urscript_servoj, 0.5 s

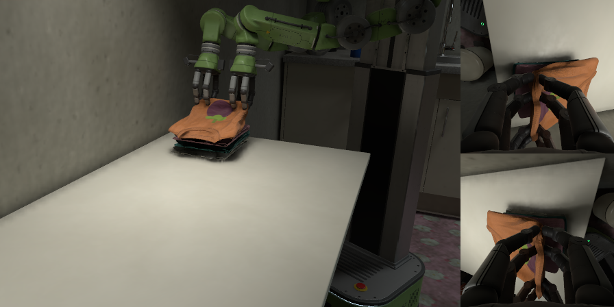R joints 17 -16 65 57 157 112 -80, 546 -275 129, 29 16 -94, -83 -45 -33, 1, tips 20 -2 146, 18 14 147, -18 13 147, -18 -4 146. L joints -48 19 42 40 127 120 33, 485 -166 128, 19 10 -98, 86 46 22, 2, tips 16 6 146, 18 -12 146, -18 -12 146, -18 6 146. Torso joints 756. Base. Camera 1371 810 426, -62 -71 -33, -76 65 2
servoj([0.2886, -0.2812, 1.1354, 0.9970, 2.7360, 1.9598, -1.3900]) # right
rq_move(254) # right
set_thumb([0.020, -0.002, 0.146]) # right
set_index([0.018, 0.014, 0.147]) # right
set_middle([-0.018, 0.013, 0.147]) # right
set_ring([-0.018, -0.004, 0.146]) # right
servoj([-0.8300, 0.3295, 0.7268, 0.7064, 2.2090, 2.1011, 0.5735]) # left
rq_move(251) # left
set_thumb([0.016, 0.006, 0.146]) # left
set_index([0.018, -0.012, 0.146]) # left
set_middle([-0.018, -0.012, 0.146]) # left
set_ring([-0.018, 0.006, 0.146]) # left
set_torso([0.756])
set_base([0.000, 0.000, 0.0000])

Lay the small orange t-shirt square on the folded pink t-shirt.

servoj([0.3225, -0.3309, 1.1001, 1.0366, 2.7899, 1.8908, -1.3963]) # right
rq_move(255) # right
set_thumb([0.018, 0.027, 0.126]) # right
set_index([0.018, -0.028, 0.118]) # right
set_middle([-0.018, -0.030, 0.117]) # right
set_ring([-0.018, 0.034, 0.115]) # right
servoj([-0.8707, 0.3243, 0.6766, 0.7179, 2.2107, 2.0495, 0.6520]) # left
rq_move(255) # left
set_thumb([0.018, -0.024, 0.126]) # left
set_index([0.018, 0.029, 0.118]) # left
set_middle([-0.018, 0.029, 0.117]) # left
set_ring([-0.018, -0.034, 0.115]) # left
